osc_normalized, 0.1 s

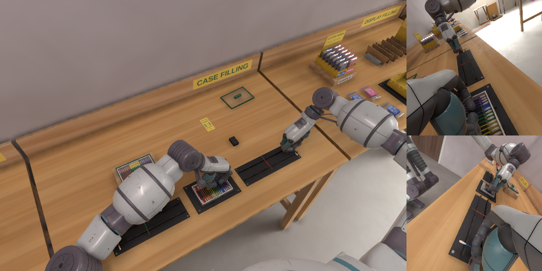R 603 -567 19, -2 0 -100, 10 100 0, 0, tips 24 50 132, 28 65 135, 9 54 85. L 627 -210 17, -11 1 -99, -1 100 1, 0, tips 24 -44 133, 27 -72 135, 9 -54 93. Base. Camera 200 160 1025, 51 -35 -79, -53 -85 3

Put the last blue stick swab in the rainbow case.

[0.004, 0.054, 0.017, 0.000, 0.000, 0.000, 1.00, 0.000, 0.000, 0.000, 0.000, 0.000, 0.000, 0.000, 0.000, 0.000, 0.000, 0.057, 0.020, 0.000, 0.000, 0.000, 1.00, 0.000, 0.000, 0.000, 0.000, 0.000, 0.000, 0.000, 0.000, 0.000, 0.000, 0.000, 0.000]
